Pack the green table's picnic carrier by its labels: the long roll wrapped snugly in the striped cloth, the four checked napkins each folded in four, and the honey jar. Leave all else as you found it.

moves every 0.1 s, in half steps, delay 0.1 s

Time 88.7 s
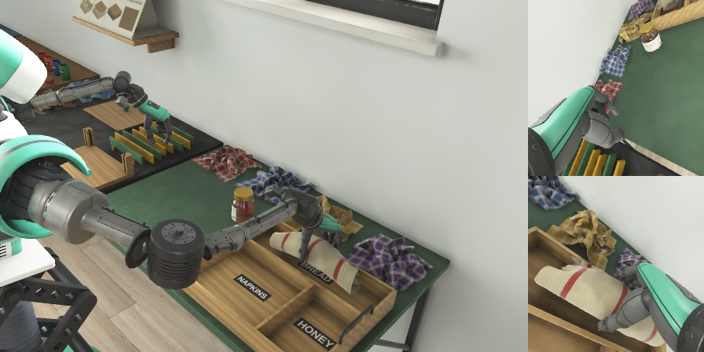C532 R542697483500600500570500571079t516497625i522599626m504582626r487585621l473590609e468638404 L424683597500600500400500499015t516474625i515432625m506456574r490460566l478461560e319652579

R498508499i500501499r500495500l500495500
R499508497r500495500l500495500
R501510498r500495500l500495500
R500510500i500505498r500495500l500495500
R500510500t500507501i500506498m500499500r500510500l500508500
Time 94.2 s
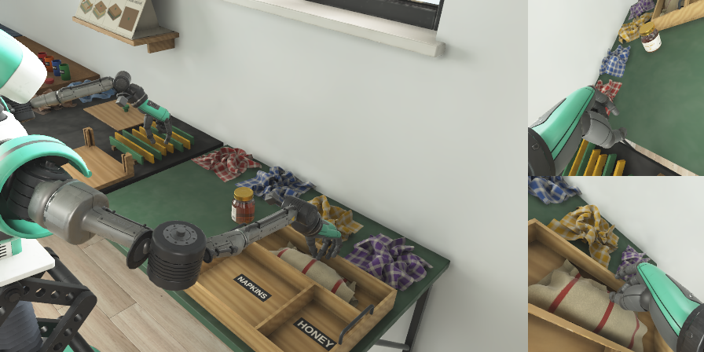C532 R542702483500600500570500571010t517548623i521597626m504548624r487564622l473567609e468639405 L424683597500600500400500499015t516474625i515432625m506456574r490460566l478461560e319652579

Ri500496500r500494500l500495500
Ri500494500r500494500l500495500
Ri500494500r500494500l500495500
Ri500495500r500494500l500495500
Ri500495500r500495499l500495500
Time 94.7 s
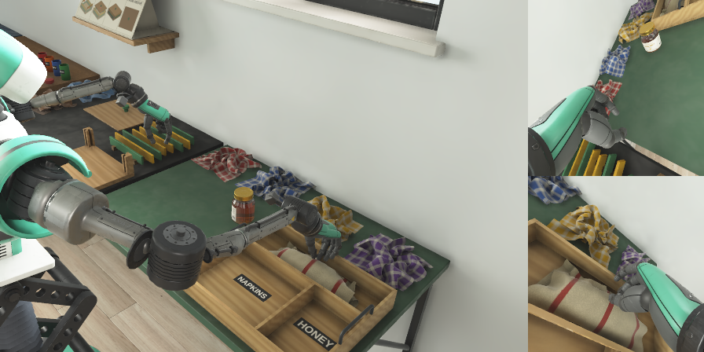C532 R542702483500600500570500571009t516545624i521590625m504549625r487555622l472559609e468639405 L424683597500600500400500499015t516474625i515432625m506456574r490460566l478461560e319652579

Ri500494500l500495500
hold
Ri500495500
Ri500495500
Ri500495500
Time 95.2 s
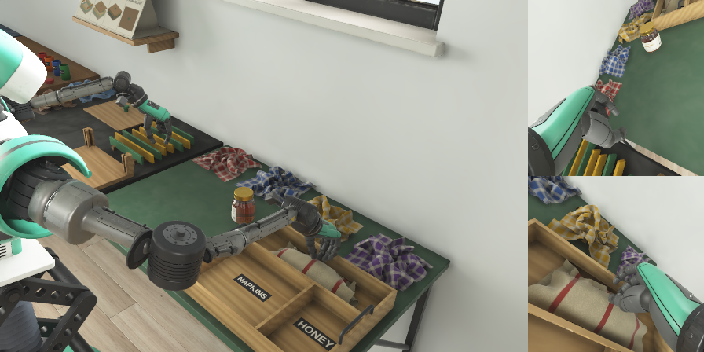C532 R542702483500600500570500571006t516545624i521582625m504550625r487551621l472553609e468639405 L424683597500600500400500499015t516474625i515432625m506456574r490460566l478461560e319652579

Ri500495500
Ri500495500
Ri500495500
Ri500495500
Rt499493500i500488500m500508500r500506500l500504500
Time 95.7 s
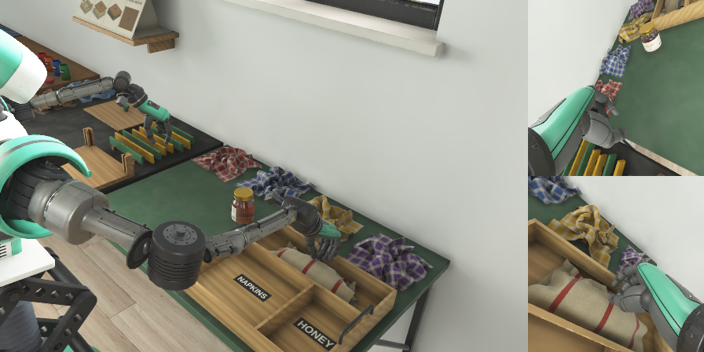C532 R542702483500600500570500571003t516545624i521575625m504550625r487551621l472553609e468639405 L424683597500600500400500499015t516474625i515432625m506456574r490460566l478461560e319652579

R498490499501502498500t499485500i500491500m500512500r500514500l500512500
R498476499t500484500i500499500m500517501r500519501l500516500
R500458500t500479500i500509500m500517501r500519500l500519500
R500446500500498500500t500479500i500515500m500518500r500518500l500520500
R496446502498490496500t499480500i500516500m500518500r501513500l501516500
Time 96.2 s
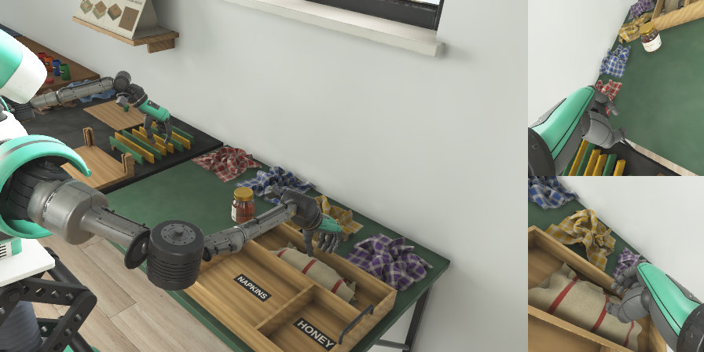C532 R542696483501600500571499571031t516525625i521572626m504569626r487572622l472572610e468638404 L424683597500600500400500499015t516474625i515432625m506456574r490460566l478461560e319652579

R492456504494480491500m500514500r500511500
R489462509492474490500m500508500
R485464514492474490500r500504500l500503500
R483460517492474490500l500503500
R479458520492474490500
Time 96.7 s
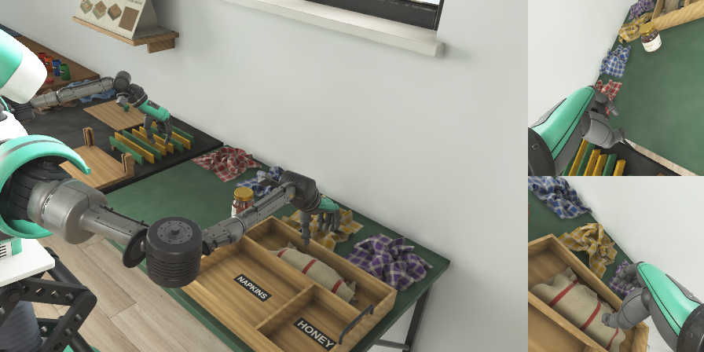C532 R540685485509600496556499583062t515508624i521585625m504586625r487586622l472586610e468635403 L424683597500600500400500499015t516474625i515432625m506456574r490460566l478461560e319652579

R480464518494478491500
R484472513495484494500
R493482507498490496500
R498494503498496499500
hold
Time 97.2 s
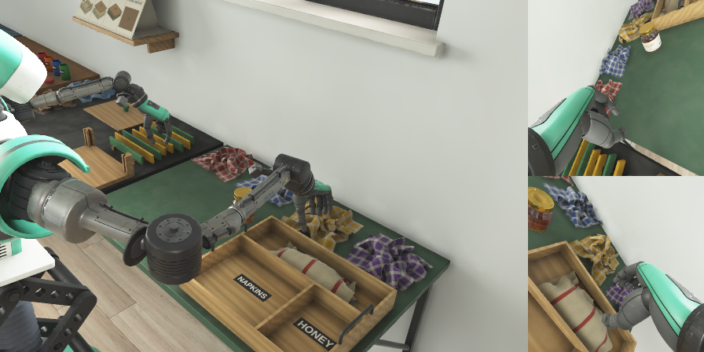C532 R536678489516598493542499591063t515508624i521585625m504586625r487586622l473588610e468634403 L424683597500600500400500499015t516474625i515432625m506456574r490460566l478461560e319652579

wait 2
Rt501499500i500502500m500497499
Rt500493501i498509501m500481492r500490499l500498500
Rt500486500i496513500m501464474r501468484l503473498
Rt500483499i495513499m502463458r502455460l507453479
Rt500486498i496512498m502477462r502467452l506457458
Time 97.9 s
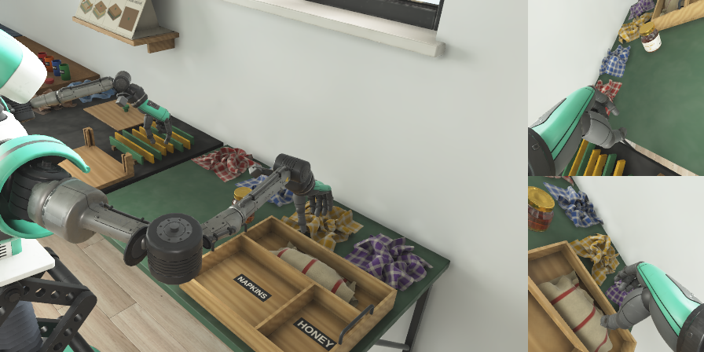C532 R536678489516598493542500591064t515501625i519594626m504566616r488574619l473581610e468634404 L424683597500600500400500499015t516474625i515432625m506456574r490460566l478461560e319652579

Rr502485464l504477456
Rm500498492r501498484
Rm500500495l500501491
Rm500500496r500500498l500500497
Rr500500498
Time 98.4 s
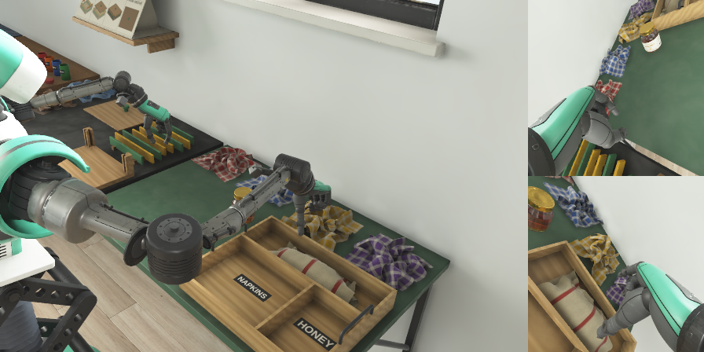C532 R536678489516598493542500591072t515488623i515605624m506543578r490540570l479538564e468634403 L424683597500600500400500499015t516474625i515432625m506456574r490460566l478461560e319652579

Rr500500498l500500498
Rr500500498 B502501500
Rr500500498l501500498 B509504500
Rl500500499 B517508499
R501502506l500501499 B521510499
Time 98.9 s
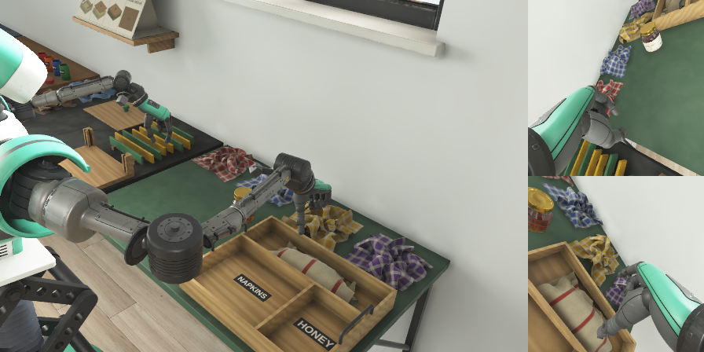C532 R537677490516598493542499591072t515488623i515605624m506543575r490540567l479538561e469634405 L424682598500600501400500499015t516474625i515432625m506456574r490460566l478461560e319652581

B519509499
Rl500501499 B511506500
hold
hold
hold
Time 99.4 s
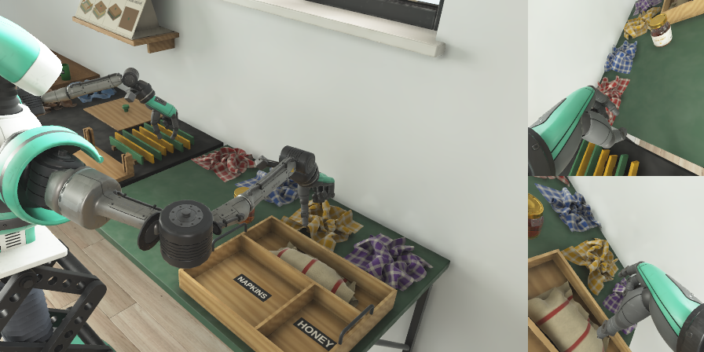C532 R539678498516598492542500591072t515488623i515605624m506543575r490540566l478539560e471634413 L427683606500600500400500499015t516474625i515432625m506456574r490460566l478461560e322652589

hold
hold
hold
hold
hold
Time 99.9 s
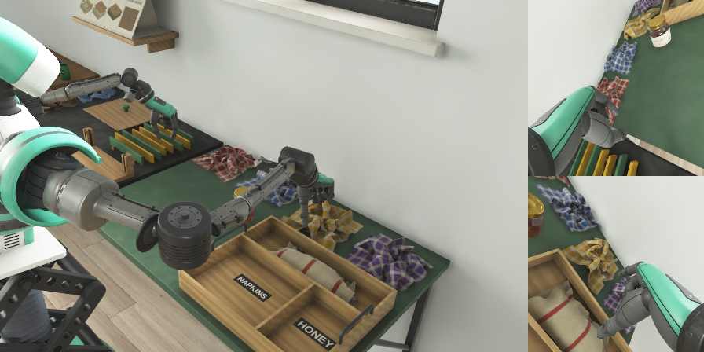C532 R539678498516598493542500591072t515488623i515605624m506543575r490540566l478539560e471634412 L427683606500600500400500499015t516474625i515432625m506456574r490460566l478461560e322652588

hold
hold
hold
hold
hold
hold
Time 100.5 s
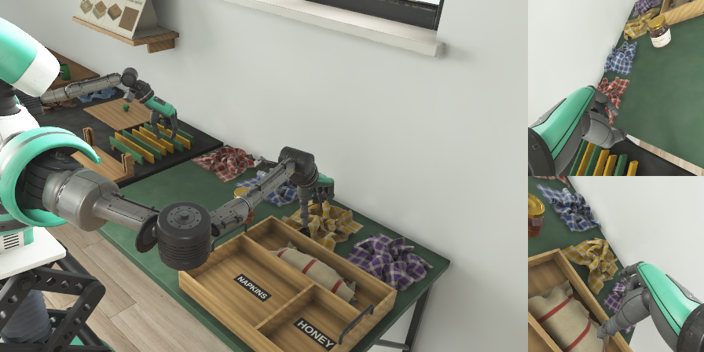C532 R539678497516598493542500591072t515488623i515605624m506543575r490540566l478539560e471634412 L427683606500600500400500499015t516474625i515432625m506456574r490460566l478461560e322652588

hold
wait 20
R488496511500496500500t501506502i500494502 L502500504503502499500t500498500i500501500
R473492525499494497500t501512502i500487502 L505502506506504499500t500496499i500503499
R457488541499490494500t500516501i499483501 L509504511507506500500t500491498i501508498m500500498r500500498l500499498
R449486550499486494500i500487500 L511506515510506500500t500498500i500501500m500500501r500500499l501500500
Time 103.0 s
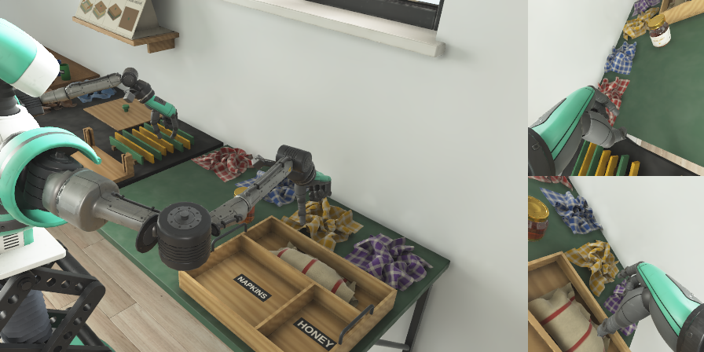C532 R537677500517598493540500592064t515492624i515600625m506543575r490540566l478539560e471634412 L427683606500600502400500501013t516473624i515433625m506456574r490460566l478461560e323652588

R444486556499484494500t500508499i500490499 L513508516511508498500t500495499i500504499m500500499r500500499l501500499
R443488558499484494500t500510500i500489500 L513510516511508498500t500492498i500507498m500500497r500500497l500500498
R444492561497482493500t500514500i500487500 L513508516511508498500t499503501i499498501m500500501r500500501l500500501
R444492561497482493500t500513500i500487500 L513508516513508499500m500500502
R445494562499484494500t500510500i500488500 L514510515513508499500m500500502r500500502l500500502
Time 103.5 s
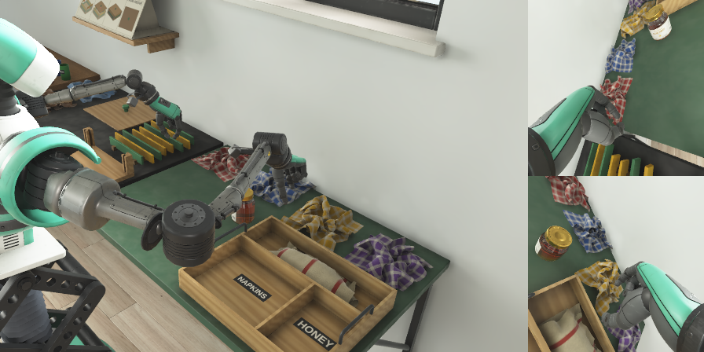C532 R523674514523597495527499596035t515511625i515579625m506543575r490540566l478539560e473635417 L431685611502599511400501508001t516464623i516441623m506456571r490460564l479461558e326652588

R447494560499484494500t500509500i500495500e511500534 L514510515513510499500m500500501r500500501
R448496561499482494500t500508500i500496500 L513510516513510499500
R447496563500482493500t500500499i500497500 L511512515513508499500
R447500563498482492500t501503499i501491499m500501498r500501498l500500499 L513512513514508497500
R450500563497482493500t500503500i500498500m500501500r500501500l501500500 L513512513514510497500
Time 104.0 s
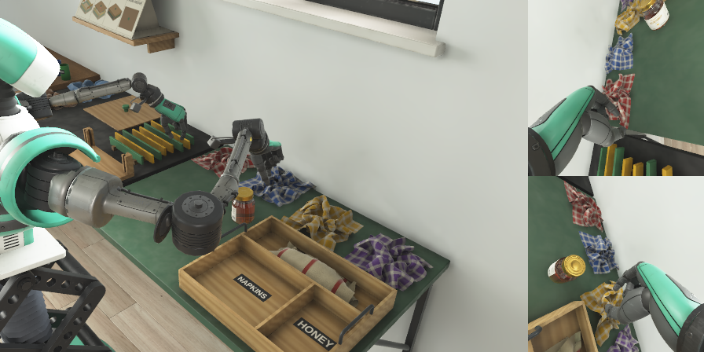C532 R509673531530595498511499599016t515525624i515568625m506543575r490540566l478539560e475637426 L435688615504597523401500516011t514471625i515435626m506456574r490460566l478461560e329653588

R451500564497482493500t500504500i500498499m500500499 L514514515511510498500
R452502566500484493500t499499501i499502501m500500501r500500501 L513516516511508498500
R454506568501486491500t500499500i499500500 L513516513509508497500
R456510567503488492500t500505499i500495499m500500499r500500499l500500499 L511516512509508497500
R458514565503488492500t500502500i500501500m500500501r500499500l499500500e497506554 L511516512508506498500
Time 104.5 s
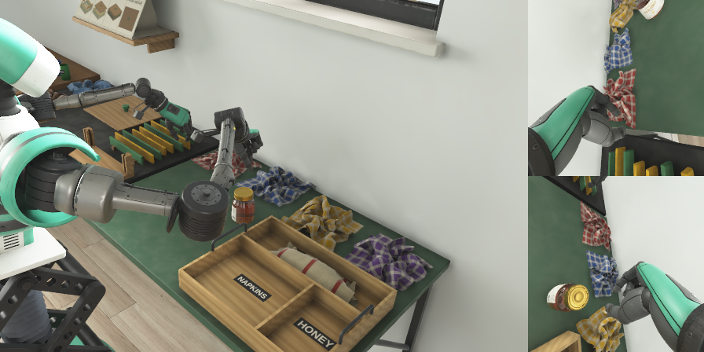C532 R496674548537593501496500600014t515526624i515565625m506544574r490541566l479539560e476640440 L438692620508594532403500524011t514472625i515435626m506456574r490460566l478461560e332654587

R459520567501488491500 L510516514508506498500
R461522568501488491500m500500501l500500501 L513516513508506496500
R462528566503488492500i500501500 L513520513508506496500
R465530566503488492500r500501500 L511520512507506497500
R465532566501488491500 L509518511508508498500
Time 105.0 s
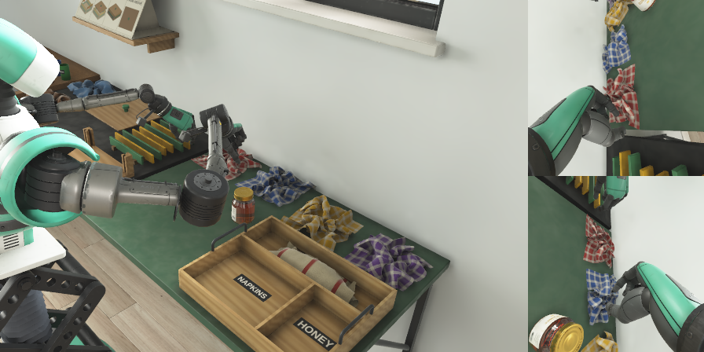C532 R486678565542590506486500599012t515528624i515566625m506544575r490540566l478539560e474642456 L442696623512592538404501529011t514472625i515435626m506456574r490460566l478461560e335656586

R468534565502488489500 L512520511509508497500
R469536563502486489500 L510522510509508497500
R474542560502486489500 L509524511509508497500
R479548559502484489500e474512548 L511524512511510495500
R483556556503486492500e471514546 L512524511511508495500
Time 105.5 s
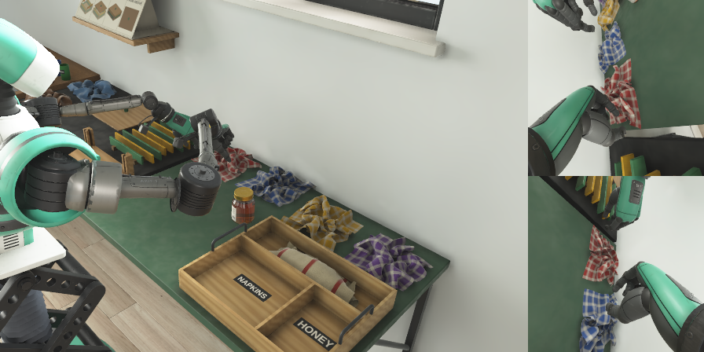C532 R478687582548587512475500597012t515528624i515565625m506544575r490540566l479539560e469647471 L445701626517588544407500536011t514472625i515435626m506456574r490460566l478461560e337658585

R488558553503488495500e468518543 L509524511509506497500
R491564545503490495500e466524539 L508524510507506497500
R494566537503490495500e466524535 L507522507507506497500
R497558525503492495500e474520524 L504516505508506496500
R501544513502494497500 L502512501
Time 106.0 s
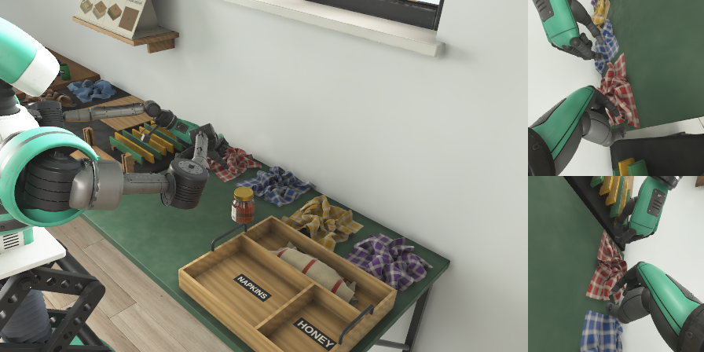C532 R474705597552583520463500593012t515528624i515565625m506544575r490540566l479539560e460651482 L448708630523584550410500543011t514472625i515435626m506456574r490460566l478461560e340660583

R501524503 L502504501503502499500
hold
hold
hold
R499502502500498500500 L499504497501504498500
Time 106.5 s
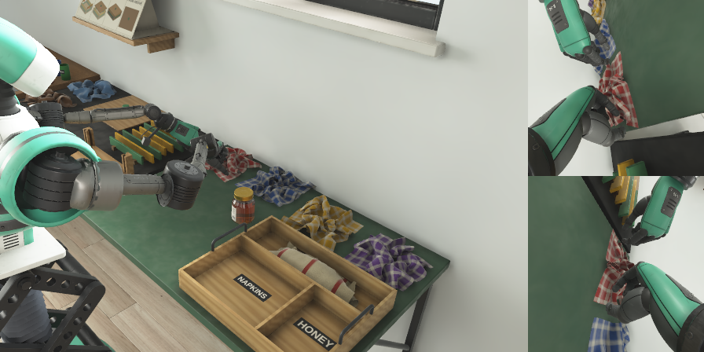C532 R474710599553582523461500592012t515528624i515565625m506544575r490540566l479539560e457654484 L448710630525582551411499545011t514472625i515435626m506456574r490460566l478461560e340661583

R499508504501496498500 L499508497501508498500
R498514506501496498500 L498514496501512498500
R497518508501494498500 L498518496501514498500
R494520508501494498500 L498520496501516498500
R494518508501494498500 L498518496501516498500
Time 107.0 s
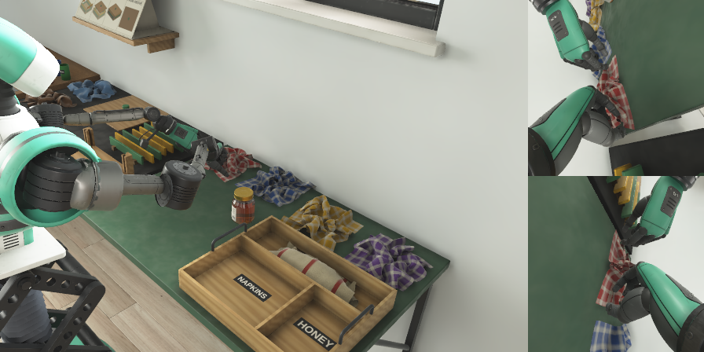C532 R474713600553581525458500591012t515528624i515565625m506544575r490540566l479539560e456655485 L448713629530581550414500552011t514472625i515435626m506456574r490460566l478461560e341663582

R497516505 L498514496501512498500
R498512503500496500500 L499510497500508500500
L501506498500504500500
hold
hold
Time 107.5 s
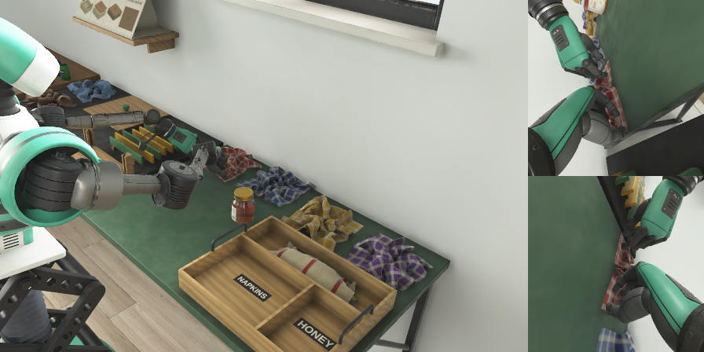C532 R473717602552581527454500589012t515528624i515565625m506544575r490540566l479539560e454656487 L449716629536581547420501560011t514472625i515435626m506456574r490460566l478461560e342664581

hold
hold
hold
L497498501
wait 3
R500502500 L498502499
R500504500 L498504499
R500506500 L500504500
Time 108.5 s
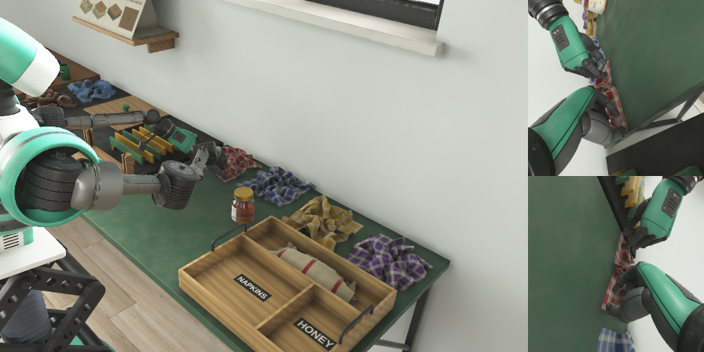C532 R473717602552581527454500589012t515528624i515565625m506544575r490540566l479539560e454656487 L448716629536581547420501560011t514472625i515435626m506456574r490460566l478461560e342664581

R500504500 L500506500t501501500
R500506500
R500508500 L500506500
R500508500 Lt502501500
hold
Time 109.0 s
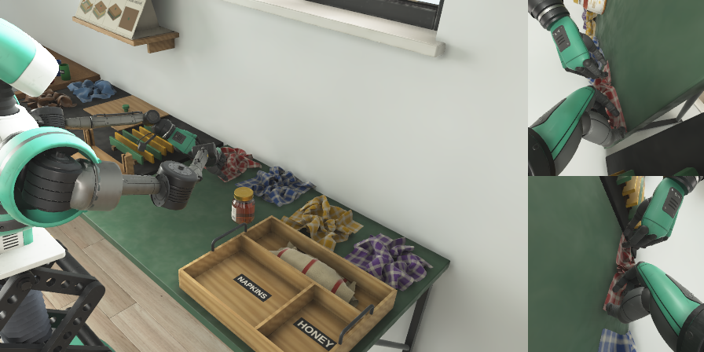C532 R473718602552581527454500589012t514527624i515565625m506544575r490540566l479539560e453656488 L448717629536580547420501560012t514472625i515435625m506456574r490460566l478461560e342664580

hold
Rt501505500i500497501 Lt502495500i501505500
L500506500t501495500
R502508501t501506500i500496500 L500508500t501494500i501506500
R502508501t501505500i501493500 Lt501495500i501507500
Rt501505500 Lt501495500i501507500
Rt501505500i501493500 Lt500495500i501509499
